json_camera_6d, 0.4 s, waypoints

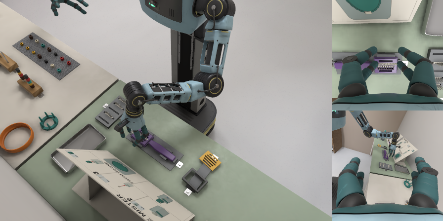R -397 -426 1236, 63 71 -32, -67 28 -69, 112, tips 19 -66 131, 19 66 131, -19 66 131, -19 -66 131. L -130 100 1134, -12 70 71, -78 -51 37, 43, tips 19 30 131, 19 -29 131, -19 -30 131, -19 30 131. Base. Camera 1920, -3 -56 -83
{"right": {"position": [-0.397, -0.426, 1.236], "rotation": [0.399, -0.645, -0.652, -0.669, 0.282, -0.688], "gripper": 0.112, "thumb": [0.019, -0.066, 0.131], "index": [0.019, 0.066, 0.131], "middle": [-0.019, 0.066, 0.131], "ring": [-0.019, -0.066, 0.131]}, "left": {"position": [-0.130, 0.100, 1.134], "rotation": [-0.616, 0.504, -0.606, -0.778, -0.510, 0.367], "gripper": 0.043, "thumb": [0.019, 0.030, 0.131], "index": [0.019, -0.029, 0.131], "middle": [-0.019, -0.030, 0.131], "ring": [-0.019, 0.030, 0.131]}, "base": [0.000, 0.000, 0.000]}

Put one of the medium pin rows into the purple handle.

{"right": {"position": [-0.397, -0.426, 1.236], "rotation": [0.401, -0.645, -0.651, -0.668, 0.281, -0.689], "gripper": 0.112, "thumb": [0.019, -0.066, 0.131], "index": [0.019, 0.066, 0.131], "middle": [-0.019, 0.066, 0.131], "ring": [-0.019, -0.066, 0.131]}, "left": {"position": [-0.122, 0.105, 1.145], "rotation": [-0.618, 0.511, -0.598, -0.778, -0.506, 0.372], "gripper": 0.042, "thumb": [0.019, 0.030, 0.131], "index": [0.019, -0.029, 0.131], "middle": [-0.019, -0.030, 0.131], "ring": [-0.019, 0.031, 0.131]}, "base": [0.000, 0.000, 0.000]}
